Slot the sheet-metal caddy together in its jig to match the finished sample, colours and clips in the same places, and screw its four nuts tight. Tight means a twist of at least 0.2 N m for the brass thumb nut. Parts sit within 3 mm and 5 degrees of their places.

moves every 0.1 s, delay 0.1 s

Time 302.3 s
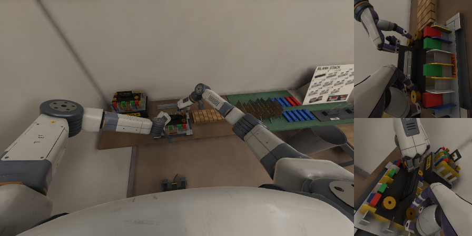C554 R508661379498600500400498503011t515528625i515565626m507543574r490540566l479539560e569600311 L473661360461584537434502425013t515473625i515435626m506457574r490460566l478461559e409575305 E493553

R499500498500546500500t501512497i502488496m500500497r500500497l500500497e527521474 L495499496501546500500t501489497i501509497m500500497r500500497l501499498e471478491
R499500499501546501500i502486496l501500497e510529470 L496499497500546500500t501487496i502512496
R500500500501547501500t503513497i502485496m500500497r500500497 L496499499500547500500t500490497m500500497r500500497l501499497
R500499499501547501500i502486496m500500497r500500497l501501498e489526475 L495499499499548500500t499489497i502512496m500500497r500500497
R499499499501548500500m500500497l500500498 L495499500499548500500m500500497r500500497l500500498
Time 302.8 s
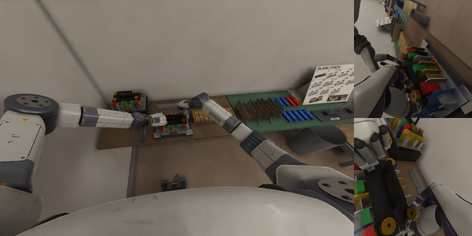C554 R508661379499600501433498574009t514529624i515565626m507544571r490540563l479539557e578611298 L472661361500583555400502497010t516471624i516436625m507456571r490460563l479460557e397566302 E493553

R499499500500549500500m500500497r500500497l500500498 L494499501499548500500m500500497r500500497l500500498
R499499500500549500500m500500497r500500497l500500498 L494499501499549499500m500500497r500500497l500500498
R499499500501531500500t501507498i501492498m500500499r500500499e478508497 L496499501499531499500t500494499i501507499m500500499r500500499l500500499
R499499500501495499500t500501500i500499500m500500501r500500501l500500501 L500499499500494500500t501500500i500501500m500500501r500500501l500500501
R500499500501465499500t501498500i500502500m500500502 L503499498500464501500t500503500i500499500m500500502
